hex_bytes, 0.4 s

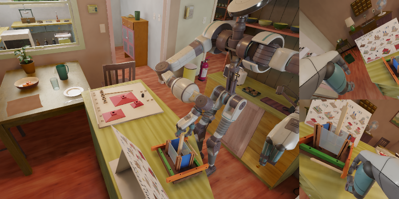R 229 789 747, 2 100 -5, -96 1 -27, 0, tips 24 45 133, 28 71 135, 8 51 80. L 406 474 364, 0 100 0, 77 0 63, 15, tips 21 -33 153, 23 -83 155, 8 -54 93. Base. Camera 822, 1 56 83, 100 -2 0

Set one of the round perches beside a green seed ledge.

800800800800800800F517FF7B58017F384680080C81C87C800800800800800800E09800800800800800800800800800800800800
